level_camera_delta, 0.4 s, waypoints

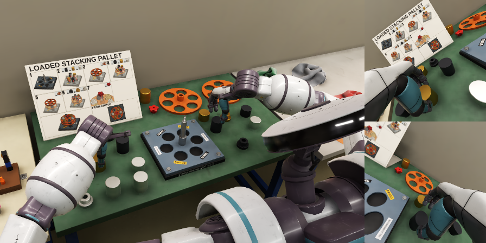R 217 830 1092, 0 100 1, -38 -1 93, 62, tips 21 17 153, 34 99 155, 9 100 154. L -241 865 832, 0 100 0, 45 0 -90, 41, tips 22 -28 153, 34 -89 154, 9 -90 153. Base. Camera 921, 5 63 78, 100 -8 0

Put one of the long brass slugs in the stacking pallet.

R500500500500500500501t500500500i500500500m500500500 L521473505501498500485t502468491i498516497m499516496 B500500500
